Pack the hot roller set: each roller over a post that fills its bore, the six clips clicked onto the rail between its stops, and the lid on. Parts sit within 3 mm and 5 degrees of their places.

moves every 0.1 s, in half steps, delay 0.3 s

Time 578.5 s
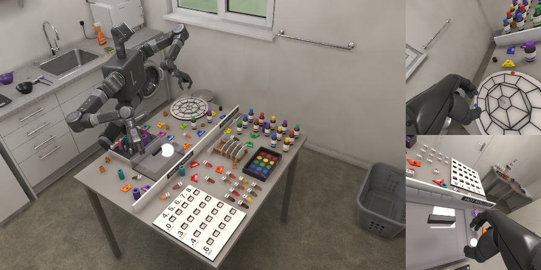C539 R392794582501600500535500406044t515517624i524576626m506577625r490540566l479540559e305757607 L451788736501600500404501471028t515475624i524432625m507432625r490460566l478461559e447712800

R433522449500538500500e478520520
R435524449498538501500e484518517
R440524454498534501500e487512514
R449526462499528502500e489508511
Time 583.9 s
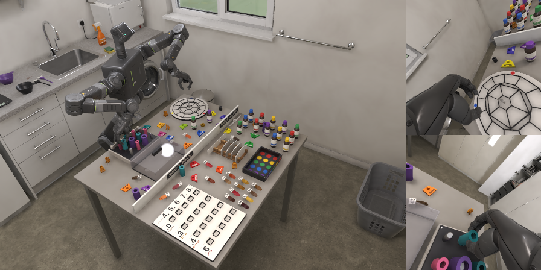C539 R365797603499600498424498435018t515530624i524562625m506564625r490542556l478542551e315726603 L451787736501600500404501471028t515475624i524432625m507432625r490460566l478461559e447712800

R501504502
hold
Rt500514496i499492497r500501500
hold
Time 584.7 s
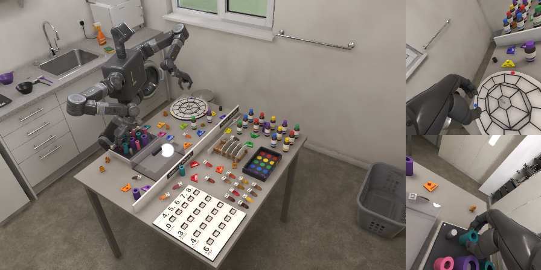C539 R365801603499600498424498435018t515529624i524561625m506564625r490543556l478542551e316727603 L451787736501600500404501471028t515475624i524432625m507432625r490460566l478461559e447712800

R501496502t501499500i500502500m500502500
R502474499t500499500i500502500m500503500
R505452488500496500500t500498500i500503500m500503500e491464513
R517454456500482500500t500492500i500511500m500508500r500500503l500499503e492444517
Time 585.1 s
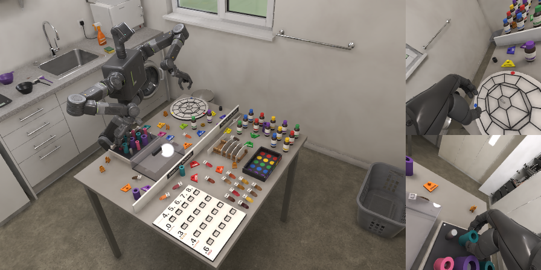C539 R365801603499600498424498435022t515527624i524563625m506566625r490542556l478542551e316727603 L451787736501600500404501471028t515475624i524432625m507432625r490460566l478461559e447712800

R529472422500470500500t500486500i500515500m500512500r500499504e496450516
R537490403500462500500t500488500i499514500m500511500r500497505l501498506
R537502397500460500500r500499506l500499503
R537508397499460498500
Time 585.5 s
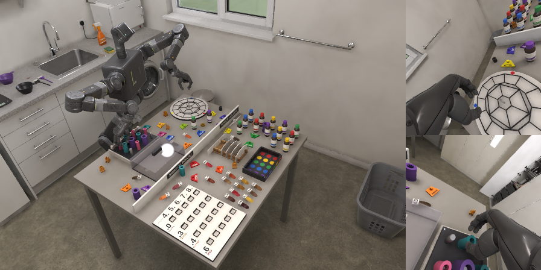C539 R367794597499600498429498429033t515523624i524570625m506572625r490542558l478541552e314718606 L451787736501600500404501471028t515475624i524432625m507432625r490460566l478461559e447712800

R537510397499462498500r500501503l500500502
R538514399498462499500r500500502
R537516397498460501500
R538518399500460500500l500500502
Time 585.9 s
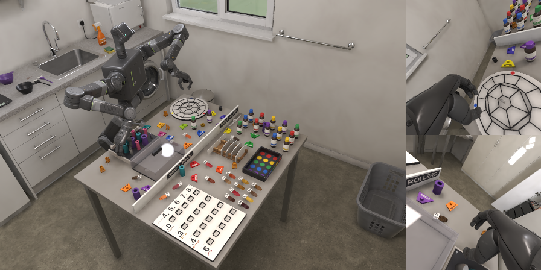C539 R374795578499600499449499414052t515513624i523581625m507581625r490540564l478540556e315717606 L451787736501600500404501471028t515475624i524432625m507432625r490460566l478461559e447712800

R537518397499460498500
R537520397499460498500
R538522399498462499500l501500501
R537522403498464499500
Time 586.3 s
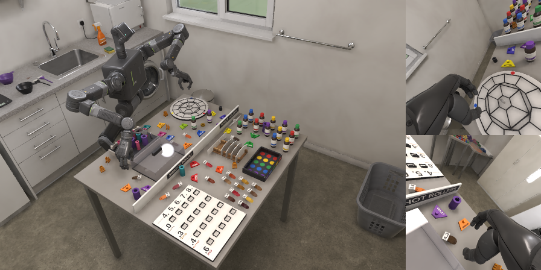C539 R383799554500600500478500403053t515513624i523581625m507581625r490540566l478539559e318724603 L451787736501600500404501471028t515475624i524432625m507432625r490460566l478461559e447712800

R534520408498464499500
R528516424500470500500
R521512447500480500500
R512508474498488499500
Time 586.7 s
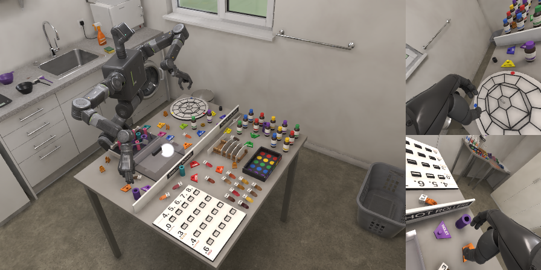C539 R389802536500600500501500400053t515513624i523581625m507581625r490540566l479539560e322733600 L451787736501600500404501471028t515475624i524432625m507432625r490460566l478461559e447712800

R504502493
hold
hold
hold
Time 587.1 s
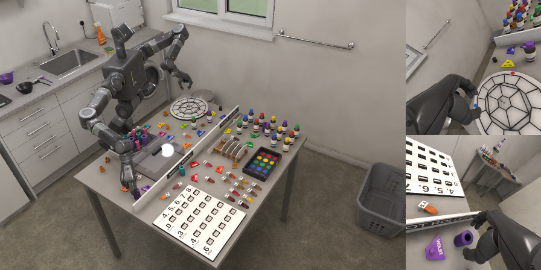C539 R393806523500600501518500402053t515513624i523581625m507581625r490540566l479539560e328746598 L451788736501600500404501471028t515475624i524432625m507432625r490460566l478461559e447712800

hold
hold
hold
R499498504
hold
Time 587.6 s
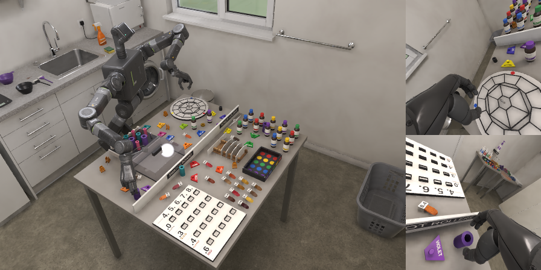C539 R393806523501600500518499402053t515513624i523581625m507581625r490540566l479539560e328746598 L451787736501600500404501471028t515475624i524432625m507432625r490460566l478461559e447712800

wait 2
R500506500t500506500i500494500m500494500
R498516501t500512500i500489500m500489500
R498528501t500512500i500488500m500488500
R498532501t500510500i500490500m500493500
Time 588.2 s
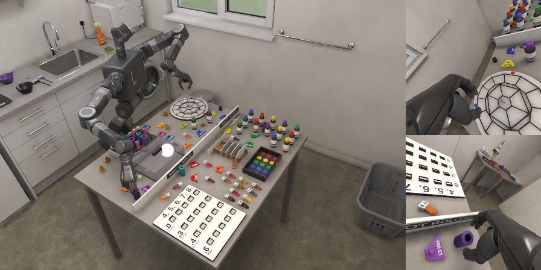C539 R393806523501600500518499402053t515513624i523581625m507581625r490540566l479539560e328746598 L451787736501600500404501471028t515475624i524432625m507432625r490460566l478461559e447712800

R501524502t500502500i500495500m500495500
Ri500499500m500499500
Rt501507498i500497498m500497498r500500498l500500498
Rt502514496i499494498m500495497r500500497
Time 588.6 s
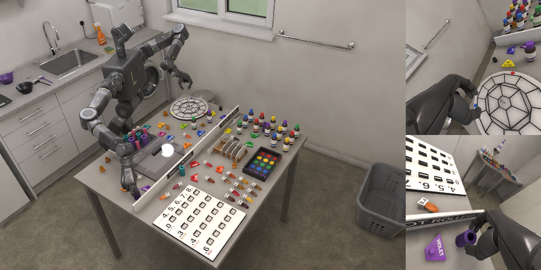C539 R393811523501600500518499402032t515523624i524569626m506569625r490540566l479539560e329747598 L451787736501600500404501471028t515475624i524432625m507432625r490460566l478461559e447712800

Rt502515496i499493498m500494497l501500497
R499492502t501515496i499491498m499493498r500500497
R499472504t501514497r500500497l501500498
R497448511500502500500l500500498
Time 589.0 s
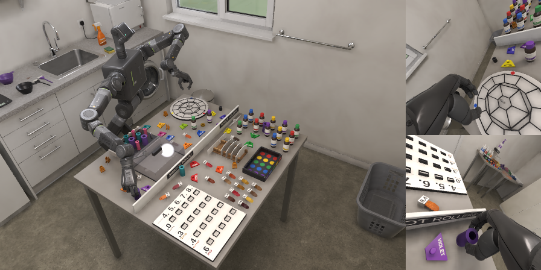C539 R393813523501600500518499402028t515525624i524568625m507567624r490540564l479540558e329748598 L451787736501600500404501471028t515475624i524432625m507432625r490460566l478461559e447712800

R494428533500504500500r500500497l500500498
R488422555500508500500
R481430575500510500500r500501497l500500498e455410518
R476444591500512500500e455412524
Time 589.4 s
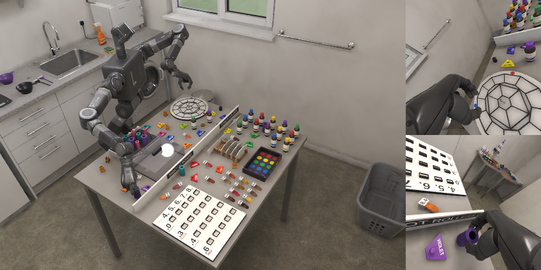C539 R393808524501600500518500402027t515525624i524568625m506566624r491540561l479540556e328745598 L451788736501600500404501471028t515475624i524432625m507432625r490460566l478461559e447712800

R475458600502514501500l500501498
R473470602502514501500r499501499
R474476606502514499500
R475480608502514499500
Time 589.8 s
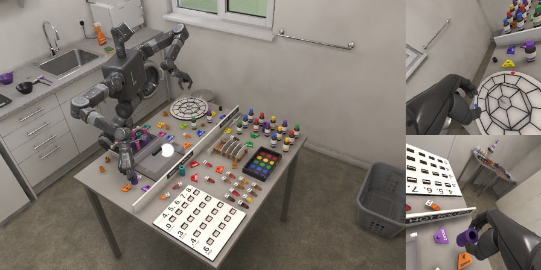C539 R390794538501600499511499401027t515525624i524568625m506566624r491541558l479540553e319727602 L451787736501600500404501471028t515475624i524432625m507432625r490460566l478461559e447712800

R475486608502514499500r500501499l500501499
R474490606502514501500
R477492608502514501500
R478494605502514499500e484484517
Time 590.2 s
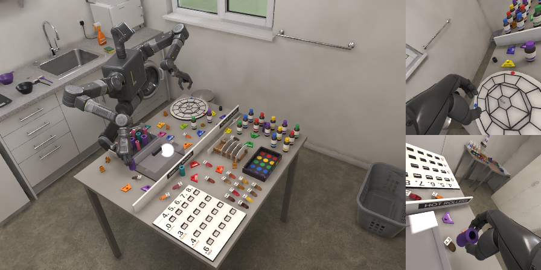C539 R383789561501600499500499400027t515525624i524568625m506566624r490541557l479541552e311712609 L451787736501600500404501471028t515475624i524432625m507432625r490460566l478461559e447712800

R477498601500514500500
R479500592501512502500
R484500574502510501500
R488500555
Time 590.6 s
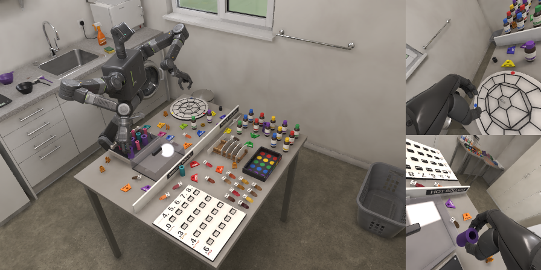C539 R378788583501600499489499401027t515525624i524568625m506566624r490542556l478542551e308707613 L451787736501600500404501471028t515475624i524432625m507432625r490460566l478461559e447712800

R494498531502504499500
R499498513500502500500
hold
Rt502515496i498491498m501495499r500501499
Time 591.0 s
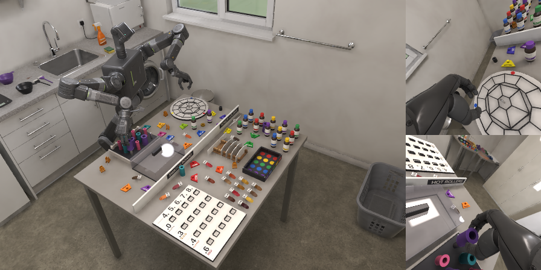C539 R374788597500600500484500401027t515525624i524568625m506566624r490542556l478542551e307706614 L451787736501600500404501471028t515475624i524432625m507432625r490460566l478461559e447712800

hold
hold
hold
R502498501
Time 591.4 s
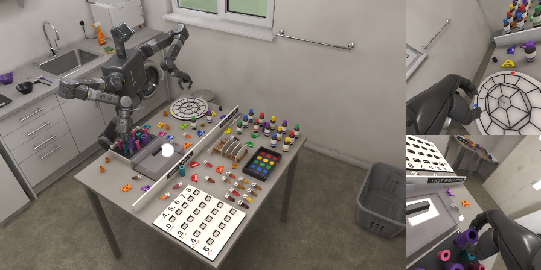C539 R374788597500600500483500402027t515525624i524568625m506566625r490542556l478542551e308706614 L451787736501600500404501471028t515475624i524432625m507432625r490460566l478461559e447712800

hold
R502498501
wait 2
R501500502
R498502501499500502500
R498512501
R501522502
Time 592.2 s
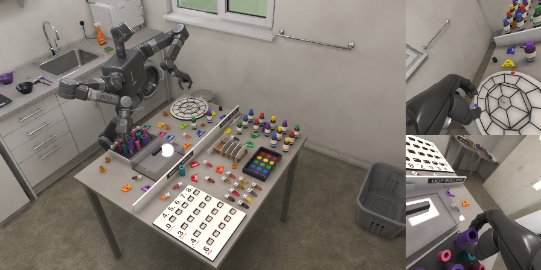C539 R375788597500600500483500401027t515526624i523568625m507567625r490543556l478542551e308707613 L451787736501600500404501471028t515475624i524432625m507432625r490460566l478461559e447712800

R502534501
R502540501
R502538501
R501532502
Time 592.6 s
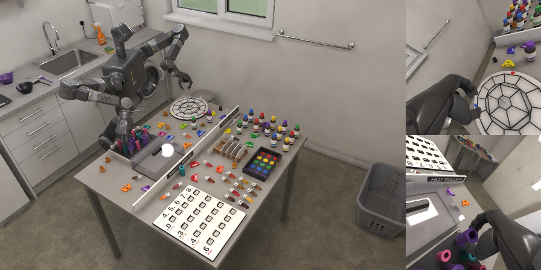C539 R374791597499600499483499401027t515526624i523568625m507567625r490543556l478542551e309708612 L451787736501600500404501471028t515475624i524432625m507432625r490460566l478461559e447712800

R501524502
R501514502
hold
hold
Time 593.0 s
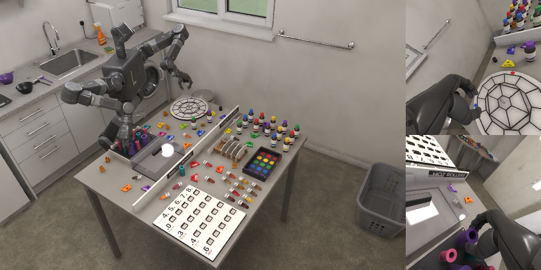C539 R374800597499600499483499401027t515526624i523568625m507567625r490543556l478542551e313712608 L451787736501600500404501471028t515475624i524432625m507432625r490460566l478461559e447712800

hold
R501498502t501507498i499495499m500497499
R501500502t500499500i500499500m500499500
Ri500501500m500501500
R502494501t500499500i500502500m500502500
R504472501t500499500i500503500m500503500
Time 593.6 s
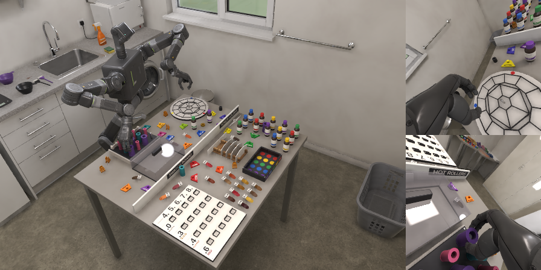C539 R374801597499600499483499401027t515525624i523568625m507567625r490543556l478542551e313713608 L451787736501600500404501471028t515475624i524432625m507432625r490460566l478461559e447712800

R510448497t500498500i500503500m500503500
R538440486500504500500t500493500i500506500m500508500r500499504l500499501
R573448470500506500500t500493500m500508500r500499503l501498505
R597470460500508500500t500495500m500506500r500498507l500499504e556608444
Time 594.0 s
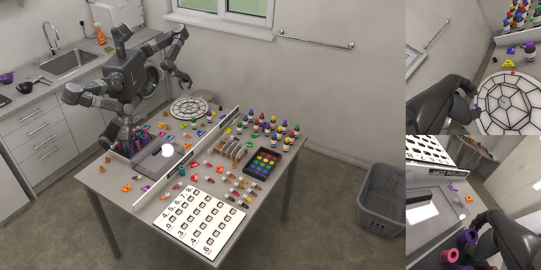C539 R375798597499600499483499401032t515523624i523571625m507569625r490543556l478542551e312711610 L451787736501600500404501471028t515475624i524432625m507432625r490460566l478461559e447712800

R606490454500510500500t500499500m500502500r500499504l500499503
R602504455500510500500l500500502
R590512458500512500500m500499500r500500502e596678481
R586514465499510498500l500500502e598614497
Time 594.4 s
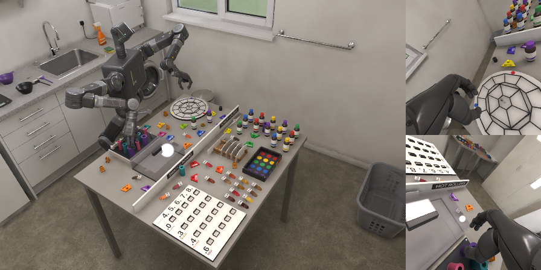C539 R390789590499600499478499402046t514516624i523576625m507578625r490541561l478540555e322730600 L451787736501600500404501471028t515475624i524432625m507432625r490460566l478461559e447712800

R589510468498508499500r500500502e596556502
R588514466496508499500r500500502l500500502e592530505
R595518460498508499500e595516508
R600524457498508499500r500500502l501500501e601504513
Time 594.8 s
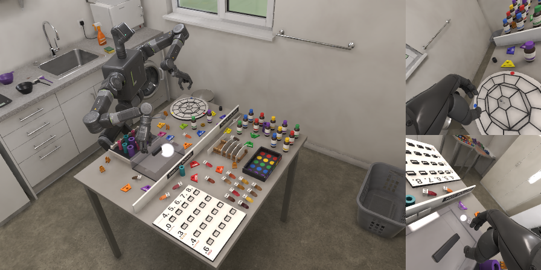C539 R406791582500600501472501404045t515517624i523576625m507577625r490541563l478540557e336754598 L451788736501600500404501471028t515475624i524432625m507432625r490460566l478461559e447712800

R604526454498510499500e604492518
R600528455498510499500l501499501e606482524
R596528456498510499500e606480532
R585528463496508499500e599486540
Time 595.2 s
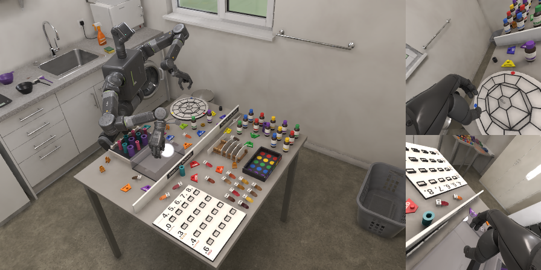C539 R426796574500600501466501406045t515517624i523576625m507577625r490541565l478540559e357759600 L451788736501600500404501471028t515475624i524432625m507432625r490460566l478461559e447712800

R565526471495506497500e585500540
R544522480e561504534
R520512489498502499500
hold
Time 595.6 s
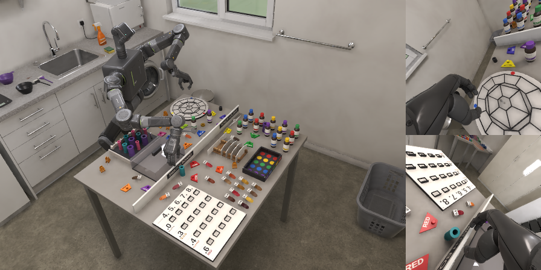C539 R446802565499600501460501409045t515517624i523576625m507577625r490541566l479539560e379756606 L452788736500600500404500471028t515475624i524432625m507432625r490460566l478461559e447712800

R498498501
hold
hold
hold
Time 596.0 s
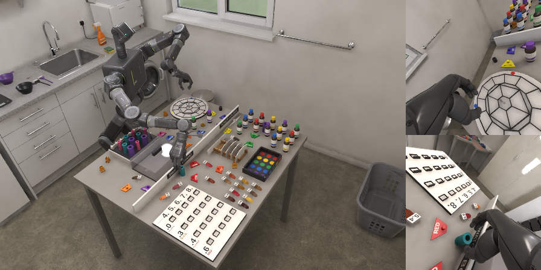C539 R452805562500600501458501409045t515517624i523576625m507577625r490541566l479539560e387756611 L451788736501600500404500471028t515475624i524432625m507432625r490460566l478461559e447712800

R499496502
R497496503
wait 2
R497496503
hold
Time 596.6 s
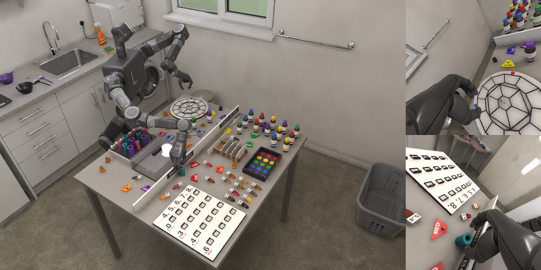C539 R452806562500600500458500409045t515517624i523576625m507577625r490541566l479539560e386756611 L451788736500600500404500471028t515475624i524432625m507432625r490460566l478461559e447712800

Ri500499500m500499500
R499502502t500506501i500493500m500493500
R499512502t500511501i500488500m500488500
R499526504t500511500i500488500m500488500
